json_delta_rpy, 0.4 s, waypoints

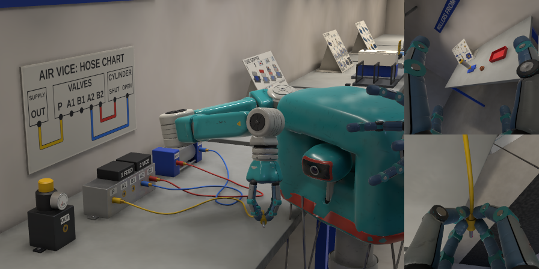R 291 14 99, 13 20 -97, -25 96 16, 13, tips 0 -12 122, 11 0 122, 0 14 123, -16 0 123. L 355 421 385, 97 -25 -7, -25 -97 -4, 126, tips 0 73 123, 73 0 123, 0 -73 123, -73 0 123. Base. Camera 1028 1132 623, -45 -86 -24, -89 46 0

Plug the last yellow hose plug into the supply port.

{"right": {"position": {"x": 0.0, "y": -0.1, "z": 0.1}, "grip": 0.00, "thumb": {"thumb_x": 0.0, "thumb_y": 14.3, "thumb_z": -8.4}, "index": {"index_x": -20.8, "index_y": 0.0, "index_z": -13.9}, "middle": {"middle_x": 0.0, "middle_y": -25.7, "middle_z": -16.1}, "ring": {"ring_x": 25.7, "ring_y": 0.0, "ring_z": -16.0}}, "left": {"position": {"x": 1.2, "y": -0.5, "z": 0.1}, "rotation": {"roll": 0.0, "pitch": -0.1, "yaw": 0.0}}, "base": {"forward": 5.9, "left": -1.9, "turn_left": 3.0}}
